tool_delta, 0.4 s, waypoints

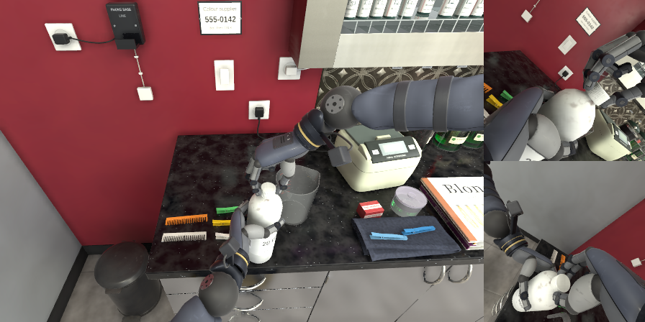R 57 414 396, -5 100 1, -100 -5 6, 24, tips 15 27 125, 24 67 126, 7 65 126, -10 40 64, -21 39 57. L 70 499 402, 85 10 52, 52 1 -85, 60, tips 13 -14 123, 23 -95 127, 4 -84 125, -12 -91 122, -26 -98 106. Camera 1578, 0 65 76, 100 0 0

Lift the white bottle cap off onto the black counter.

R499499500500500397484t500518494i499490497m499492497r500500495l500500498 L493500501500499498485t500455485i498517502m500511498r500500500l501507503
